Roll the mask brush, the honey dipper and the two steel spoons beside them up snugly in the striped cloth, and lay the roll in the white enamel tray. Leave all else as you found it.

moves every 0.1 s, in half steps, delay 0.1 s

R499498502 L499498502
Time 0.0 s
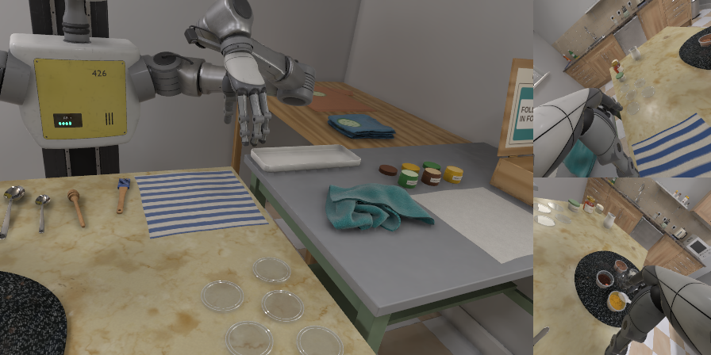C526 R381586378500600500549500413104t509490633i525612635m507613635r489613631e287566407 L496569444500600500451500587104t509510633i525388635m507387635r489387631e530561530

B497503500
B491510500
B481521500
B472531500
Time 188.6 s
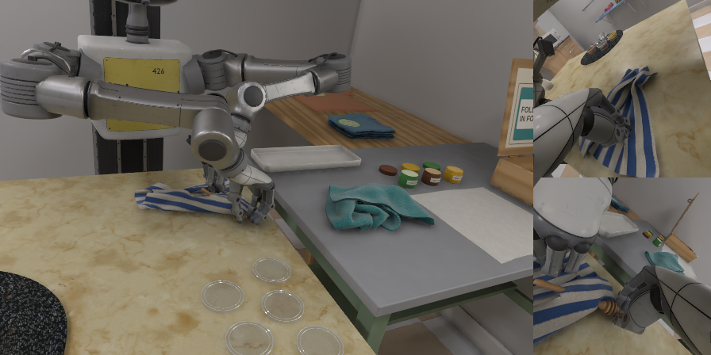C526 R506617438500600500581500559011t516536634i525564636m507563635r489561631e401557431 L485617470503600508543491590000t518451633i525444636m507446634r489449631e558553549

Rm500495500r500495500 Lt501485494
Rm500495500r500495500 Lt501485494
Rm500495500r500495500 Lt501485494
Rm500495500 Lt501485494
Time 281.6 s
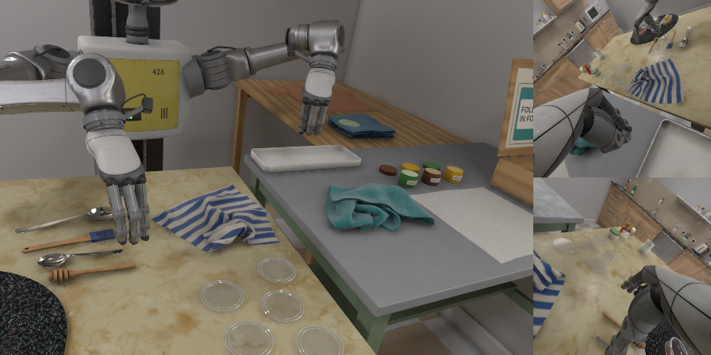C526 R455597395500600500556500417104t509490633i525610635m507612635r489612631e353566424 L537579487501600510509490599000t517457633i525446636m506445635r489445631e556536594

B469500500
L493494509498500499500 B455500500
B448500500
B450500501
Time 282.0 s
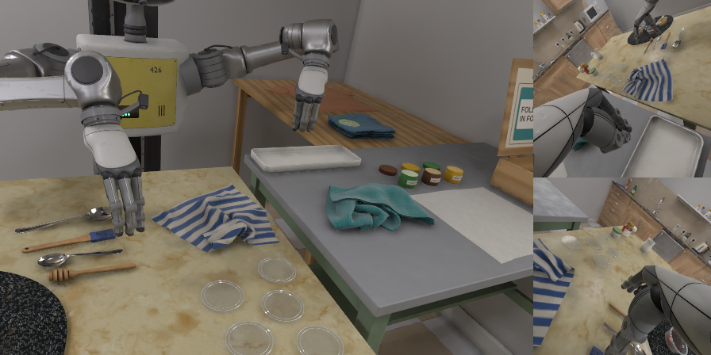C526 R452598402499600500556501417104t509490633i525610635m507613635r489613631e348565434 L533579494500599510509490599000t517457633i525446636m506445635r489445631e550536604

B461500501
B477500500
Li501497500
Li501497500
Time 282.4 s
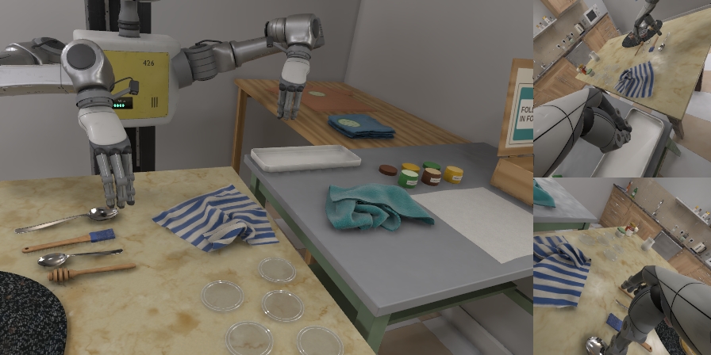C526 R442596420500600500557500418104t509490633i525610635m507613635r489613631e340566448 L523579512501600509509491599000t517457633i525446636m506445635r489445631e542536618

Li501497500
L496494505i501497500
Li501497500
Li501497500
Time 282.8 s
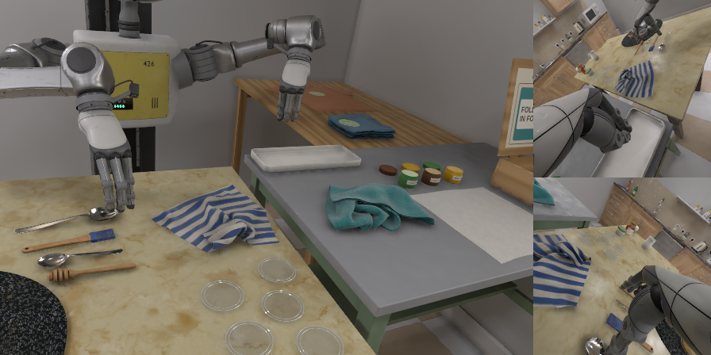C526 R442598419500600500557500418104t509490633i525610635m507613635r489613631e340566448 L524579511500600510509490599000t517457633i525446636m506445635r489445631e542536618

Li501497500
Li501497500
Li501497500
hold
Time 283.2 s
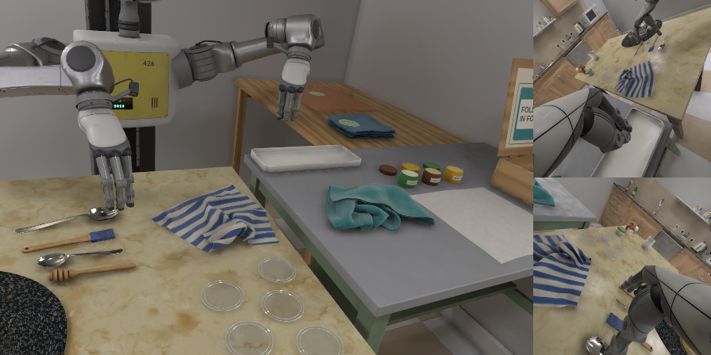C526 R442597419500600500557500418104t509490633i525610635m507613635r489613631e340566448 L523579511500600509509491599000t517456633i526446635m506445635r489445631e542536618

R499498502t501503501i500501500m500498500r500498500 L494498498500498500500t500498499i502494501
R511500507500494500500t501507501i500497500m500495500r500495500 L481506478498488499500t499505500i502490502m500494501r500494501
R523504515500488500500t502510501i500493500m500492500r500491500 L468514458496476499500t497516501i502482502m500484501r500489500
R529504516500486500500t502511500i500491500m500490500r500490500 L459518447494470498500t496523501i501476501m500480501r500478500
R531504517500486500500t501509500i500490500m500489500r500489500 L457518445494470498500i499485498m500487499r500481500
